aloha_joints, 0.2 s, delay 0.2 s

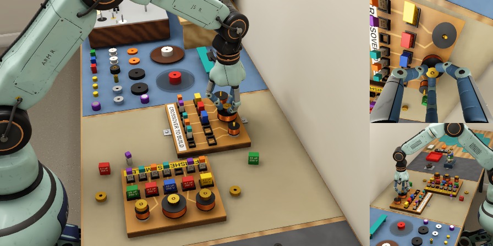R joints -12 28 87 -2 54 29, 512 117 66, -1 1 -100, 97 -26 -1, 18, tips 0 -16 145, 17 7 146, -14 9 146. Torso joints 162. Base. Camera 224 -832 809, 14 77 -63, 98 -21 -5
[-0.218, 0.492, 1.527, -0.042, 0.945, 0.500, 0.13, 0.000, -0.016, 0.145, 0.017, 0.007, 0.146, -0.014, 0.009, 0.146, 0.162, 0.000, 0.000, 0.000]

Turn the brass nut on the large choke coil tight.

[-0.221, 0.490, 1.527, -0.050, 0.942, 0.738, 0.02, 0.000, 0.006, 0.132, -0.015, -0.006, 0.124, 0.013, -0.009, 0.124, 0.162, 0.000, 0.000, 0.000]
